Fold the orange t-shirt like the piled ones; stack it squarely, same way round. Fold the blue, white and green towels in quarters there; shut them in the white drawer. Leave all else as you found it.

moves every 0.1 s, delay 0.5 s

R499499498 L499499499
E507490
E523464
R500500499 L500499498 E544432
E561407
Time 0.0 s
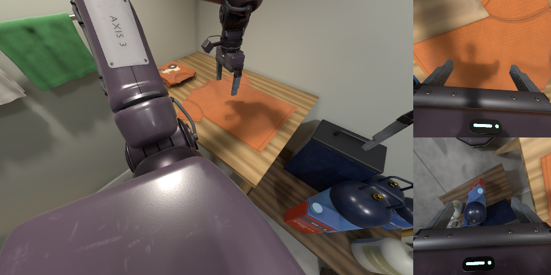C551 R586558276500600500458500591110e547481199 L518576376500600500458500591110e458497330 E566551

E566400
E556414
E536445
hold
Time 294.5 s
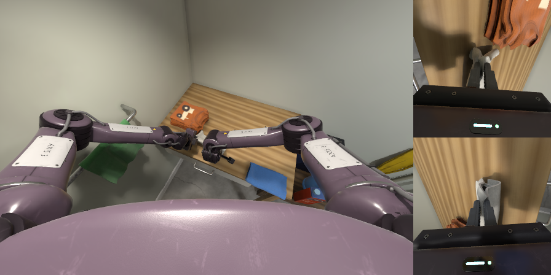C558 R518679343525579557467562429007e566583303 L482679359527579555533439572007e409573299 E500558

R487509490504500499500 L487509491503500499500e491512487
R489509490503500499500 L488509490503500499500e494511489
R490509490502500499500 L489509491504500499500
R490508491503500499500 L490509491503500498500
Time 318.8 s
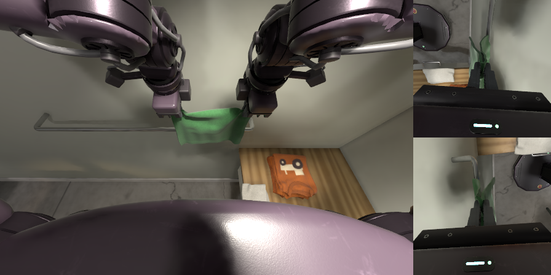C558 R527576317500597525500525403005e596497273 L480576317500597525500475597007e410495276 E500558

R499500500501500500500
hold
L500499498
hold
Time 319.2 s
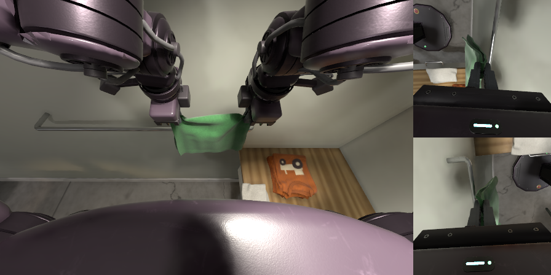C558 R528575313500597525500525403005e598497272 L480575313500597525500475597007e408495276 E500558

hold
hold
R500499499
hold
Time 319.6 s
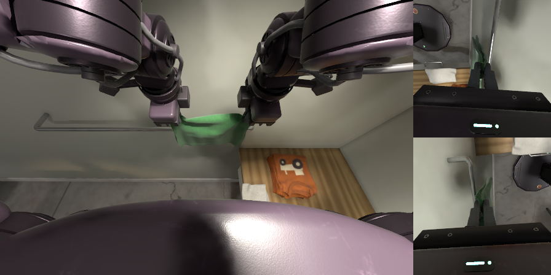C558 R528575313500597526500526403005e598497271 L479575312500597526500474597007e408495275 E500558

hold
hold
hold
hold
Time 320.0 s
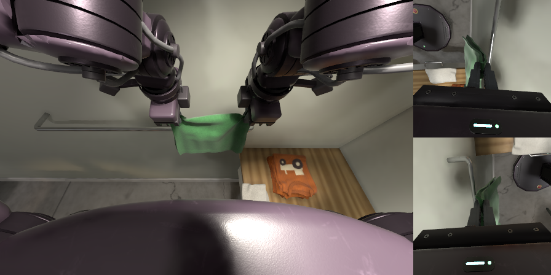C558 R528575313500597526500526403005e598497272 L479575313500597526500474597007e408495275 E500558

hold
hold
hold
hold
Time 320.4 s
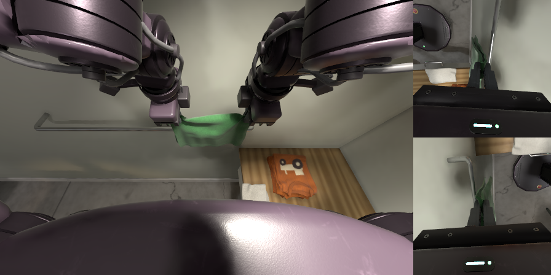C558 R528575313500597526500526403005e598497271 L479575312500597526500474597007e408495275 E500558

hold
hold
hold
hold
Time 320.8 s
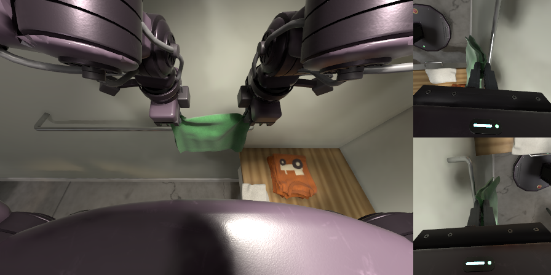C558 R528575313500597526500526403005e598497271 L479575312500597526500474597007e408495275 E500558

hold
hold
hold
hold
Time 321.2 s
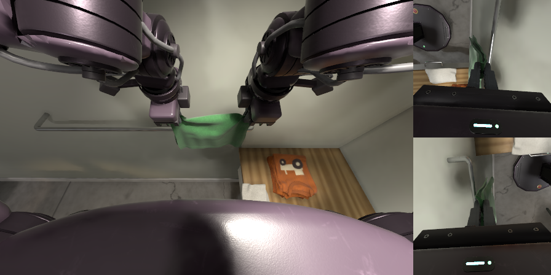C558 R528575313500597526500526403005e598497271 L479575312500597526500474597007e408495275 E500558

hold
hold
hold
hold
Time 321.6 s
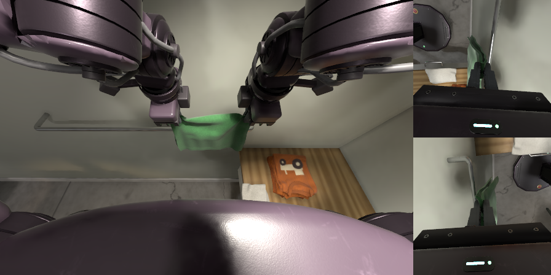C558 R528575313500597526500526403005e598497271 L479575312500597526500474597007e408495275 E500558

hold
hold
hold
hold
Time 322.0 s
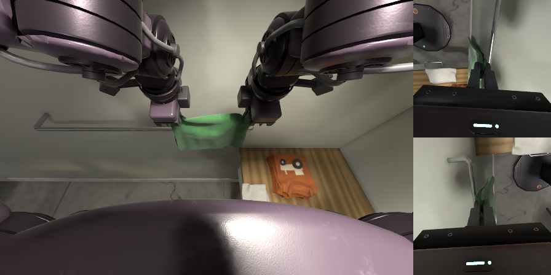C558 R528575313500597526500526403005e598497271 L479575312500597526500474597007e408495275 E500558

hold
hold
hold
hold
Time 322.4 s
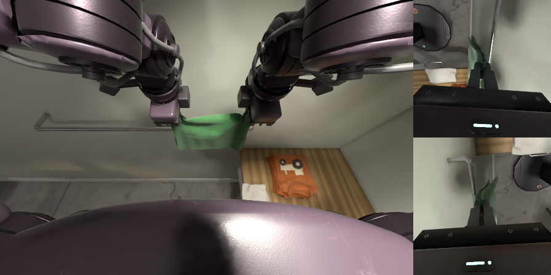C558 R528575313500597526500526403005e598497271 L479575312500597526500474597007e408495275 E500558

hold
hold
hold
hold
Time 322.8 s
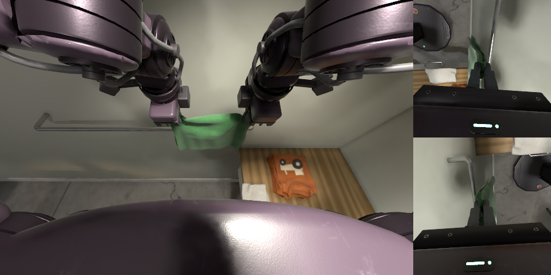C558 R528575313500597526500526403005e598497271 L479575312500597526500474597007e408495275 E500558

hold
hold
hold
B500500499
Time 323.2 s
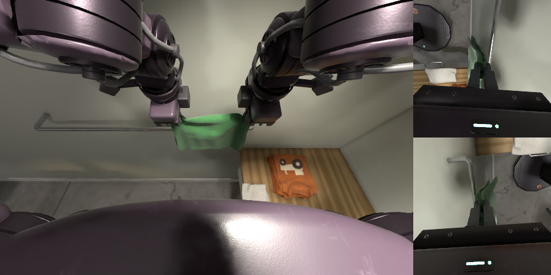C558 R528575313500597526500526403005e598497271 L479575312500597526500474597007e408495275 E500558

B500500495
B499500488
B499500481
B499499475
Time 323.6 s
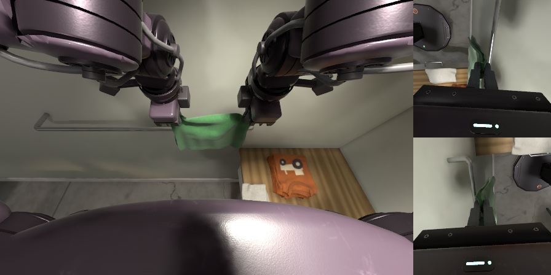C558 R528575313500597526500526403005e598497271 L479575312500597526500474597007e408495275 E500558

B499499469
B498499463
B498499458
B498499452
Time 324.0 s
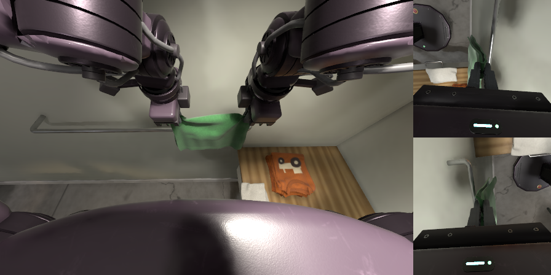C558 R528575313500597526500526403005e598497271 L480575312500597526500474597007e409495275 E500558

B497499446
B497499442
B497499438
B497499433
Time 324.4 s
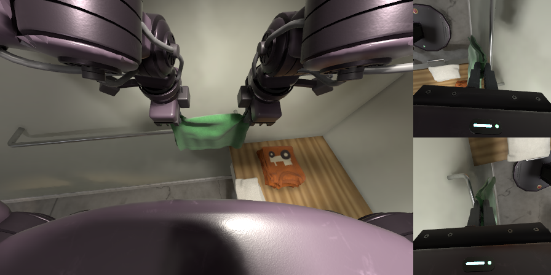C558 R528575313500597526501526403005e598497271 L479575312500597526500474597007e408495275 E500558

R500500499500501500500 B496499429
B496499426
R500499498 B496498424
B497498422
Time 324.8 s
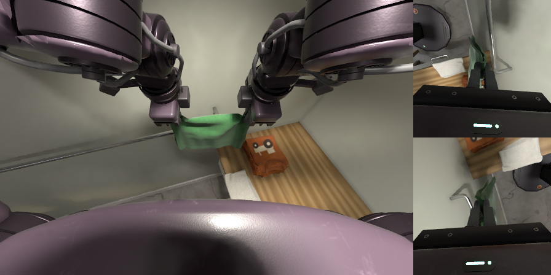C558 R528575312500597526501526403005e596497274 L479575312500597526500474597007e407495273 E500558

B497499420
B496499418
B495498417
B496498418
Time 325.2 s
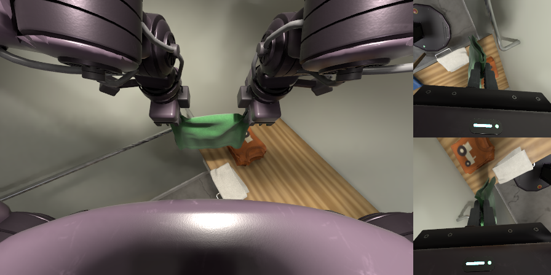C558 R528575313500597526500526403005e596497274 L479575312500597526500474597007e407495272 E500558

B496499418
B496499418
B496498420
B496498422
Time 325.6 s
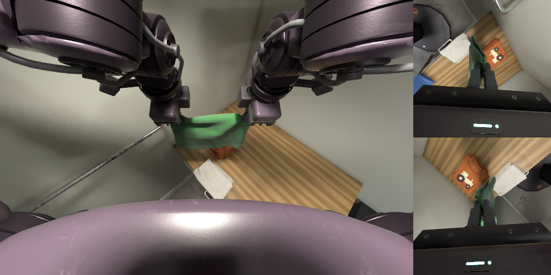C558 R528575312500597526500526403005e596497274 L479575312500597526500474597007e406495272 E500558

B496499424
B497499427
B497499431
B497499434
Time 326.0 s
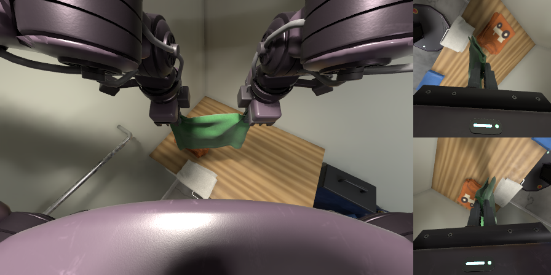C558 R527575313500597526500526403005e596497275 L479575312500597526500474597007e406495272 E500558

B497499438
B497499442
B497499447
B498499453
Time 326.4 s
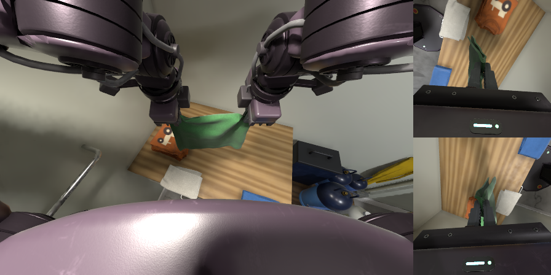C558 R527575313500597526500526403005e596497274 L479575312500597526500474597007e407495273 E500558

B498499459
B498499464
B499499470
B499500476
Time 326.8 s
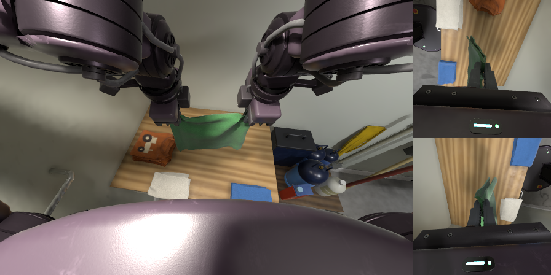C558 R527575313500597526500526403005e597497271 L479575312500597526500474597006e408495275 E500558

B499500482
B499500489
hold
hold
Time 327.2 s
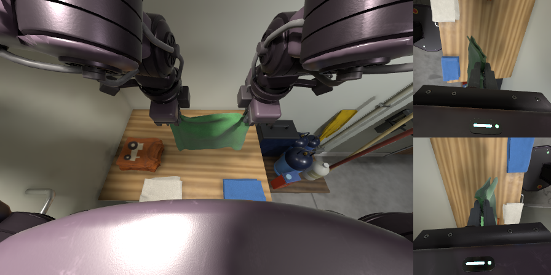C558 R527575313500597526500526403005e597497273 L479575313500597526500474597006e407495274 E500558

hold
hold
hold
hold
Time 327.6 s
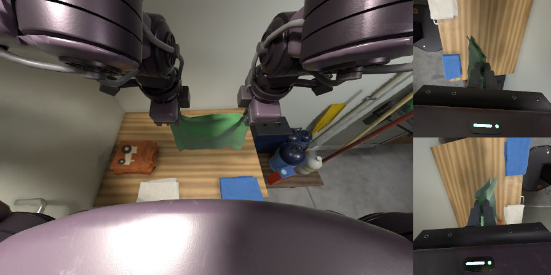C558 R527575313500597526500526403005e597497272 L479575313500597526500474597006e408495275 E500558

hold
hold
hold
hold
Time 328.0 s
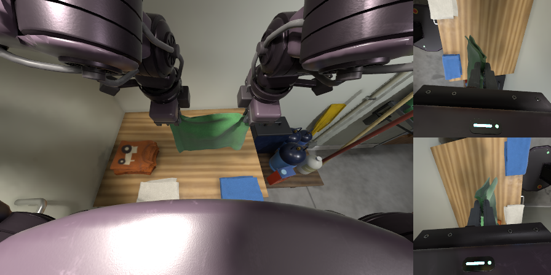C558 R528575313500597526500526403005e598497272 L479575313500597526500474597006e408495275 E500558

hold
hold
hold
hold
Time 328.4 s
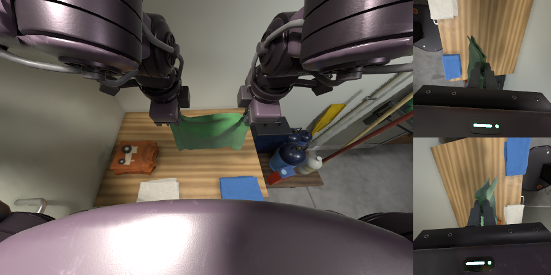C558 R527575313500597526500526403005e597497272 L479575312500597526500474597006e408495275 E500558

hold
hold
hold
hold
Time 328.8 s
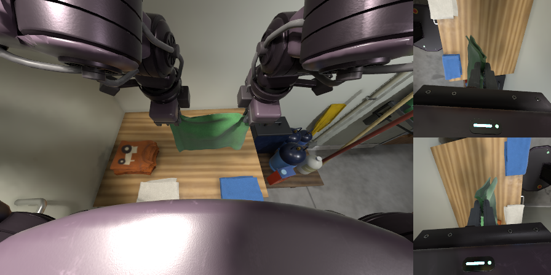C558 R528575313500597526500526403005e597497272 L479575313500597526500474597006e408495275 E500558

hold
hold
R501502505500502500500 L500502507500502500500
R501505511500504501500 L501505516500503500500
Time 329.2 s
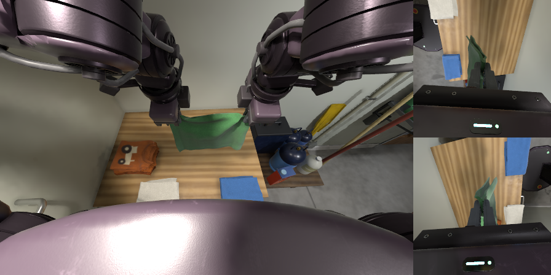C558 R527575313500597526500526403005e597497272 L479575313500597526500474597006e408495275 E500558

R501507515500504501500 L502507522500504500500
R502508516501504500500 L502508524500505500500
R503508515501505500500 L502508524501505500500
R502509515500506500500 L502509523501505500500
R502510515500506500500 L503509523501505500500e508504510
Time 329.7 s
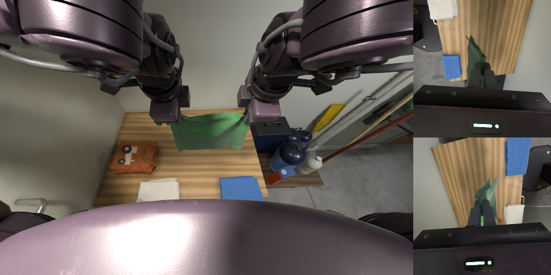C558 R528576314500597526499526403005e597497273 L479576314500597526501474597006e408495276 E500558

R503511516501506500500 L503511525501505500500e510504511
R503512517501506500500 L503512527500506500500e510507513
R503514518500506500500 L504514527500506500500e510508515
R503515518500506500500 L505515528501506500500e511509515
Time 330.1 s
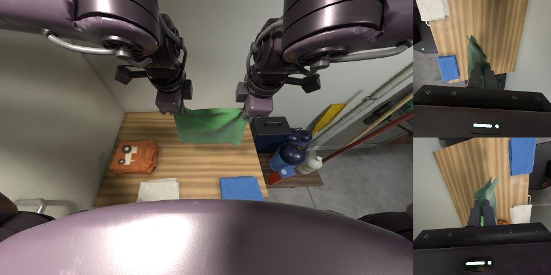C558 R529580322502597526492526404005e595499277 L480580326502597526508474596006e411498281 E500558

R503515518501506500500 L505516528501506500500e512510515
R504517517501507500500 L505517527501506500500e513511515
R504518516501507500500 L506517526501506500500e514512516
R504519515501507500500 L507519526501507499500e514513516
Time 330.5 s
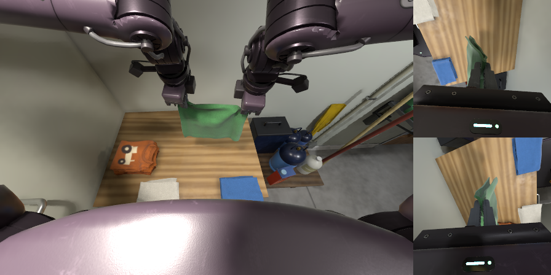C558 R530584329504597526485526405005e593500281 L482584337504597525515474595006e414500285 E500558

R503520515501507500500 L507520526501507499500
R504521515501507500500 L507521525501506500500
R504522514501507500500e491511513 L507522525501506500500
R504523512501507500500e490511512 L508523524501507500500
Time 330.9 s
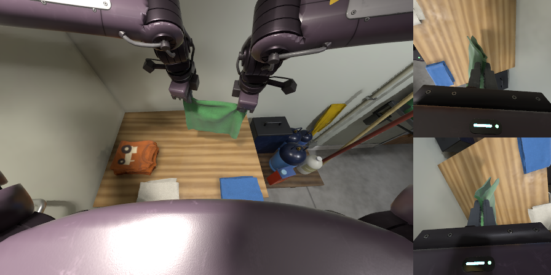C558 R531592337507597525476526407005e589503286 L484592349506597525524474593006e420504291 E500558

R505523511501507500500e492513513 L509523522501507500500
R505524510501507500500e492515513 L509524520501507499500
R505526510501507500500e492516513 L510525520501507499500e515529515
R506528509502508500500 L511528520502507499500e516533515
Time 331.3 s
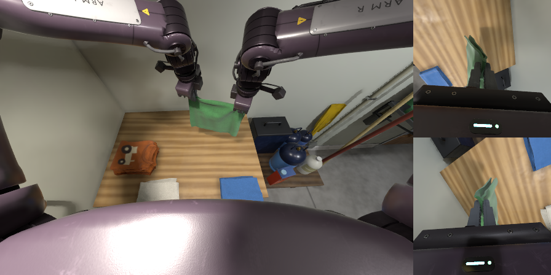C558 R533602345510596525466527410005e586508292 L487602362509596525533473590006e426510298 E500558

R507529509503509499500 L513530521503508499500e517534513
R508532507503508498500e495528515 L514532519504508498500e518536511
R507533506503507498500e501537514 L514533517504507498500
R507534504503506499500e499538513 L511534512503506498500
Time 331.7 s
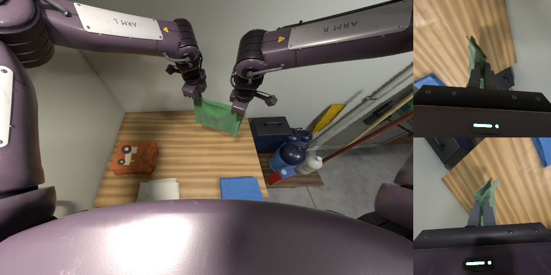C558 R535613350512596525457528414005e582513297 L491613372512596524543473586006e433518304 E500558

R504534502502504499500e499535510 L508534507502504498500e514535504
R499536496501503499500e497536509 L500535499e505534502
R494536491e494531507 L494536492
R489534486501500500500e490524506 L489534487501500500500
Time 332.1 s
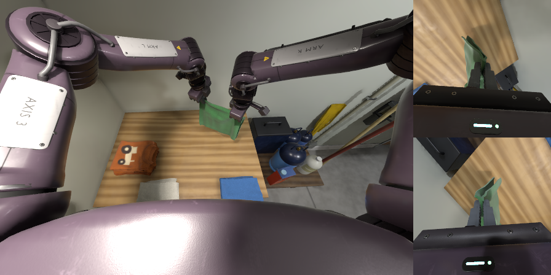C558 R538626355517595526448531420005e580522302 L497626382517595526552469580006e440532309 E500558

R487531483e485520507 L486532482501500500500
R484527479502500499500 L484527479502500499500
R483524477503500498500 L482524477503500498500
R482521475504500497500 L481522475504500497500e468514495
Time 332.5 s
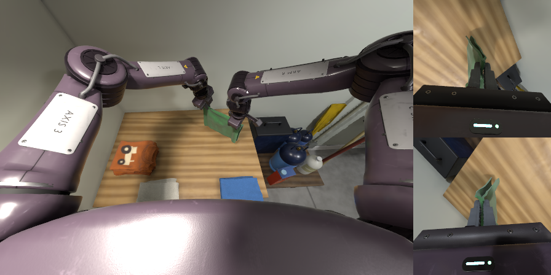C558 R540643356521594527443534425005e580538306 L500643386520594527556467575006e444545311 E500558

R481519474505501497500 L481520474504500496500e464517492
R481519475505501497500 L481519474504500496500e464520489
R482519476504500497500 L481518475504500497500e470519489
R484519477504500497500 L483519477504501497500
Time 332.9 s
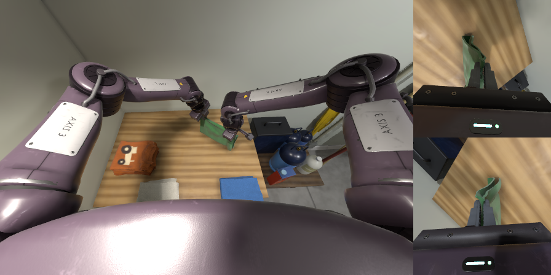C558 R535657349521594528444535425005e575547309 L495657379521594528556465575006e438552311 E500558

R485520477504500497500 L485519479504501497500
R486519479504500497500 L486519479504500498500e480518487
R486518480504500497500 L486519479503500498500e481520486
R486518480503500498500 L485518480503500498500
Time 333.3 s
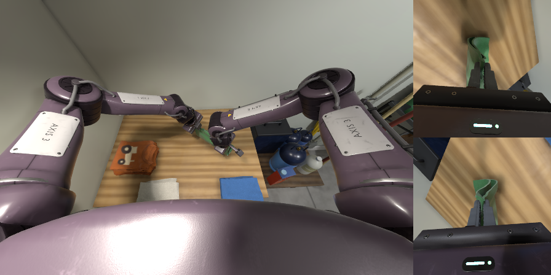C558 R526668337526590534445543428005e562557311 L486668367526590534554457572006e419560306 E500558

R487518481503500498500 L487517481503500498500e486516487
R488517482503500498500 L488517482503500498500e486518485
R489516483503500498500 L488517483503500498500
R490516484503500498500 L489516484503500498500
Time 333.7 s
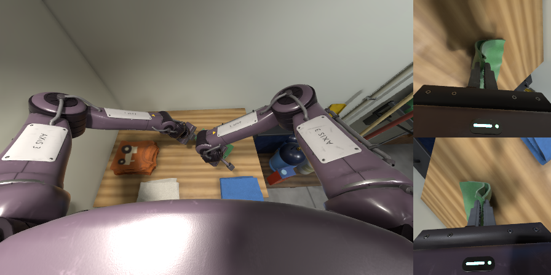C558 R520676329529587539447548430005e553565310 L480676359529587539553452570006e411565302 E500558

R490515485503500498500e488524486 L491515485502500498500
R491514486e494526485 L491514486502500498500e493513489
R492513486502500499500e495524485 L492513487502500499500e492515486
R493512487502500499500e495521485 L492512487502500499500
